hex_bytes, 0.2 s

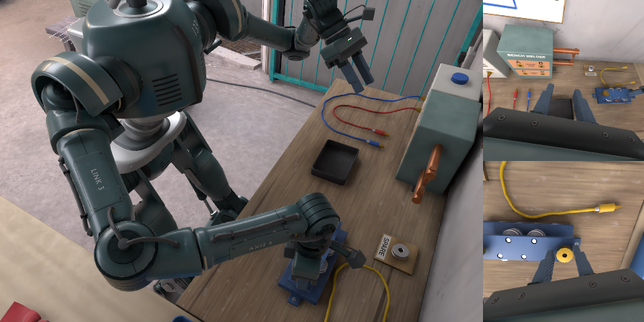R 116 700 347, 1 100 0, -26 0 -97, 36. L 281 488 727, 52 71 -47, -68 0 -74, 38. Base. Camera 768, -1 72 70, 100 2 0

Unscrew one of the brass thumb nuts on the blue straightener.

8008048078018028339B3800800800800800800A80800800800
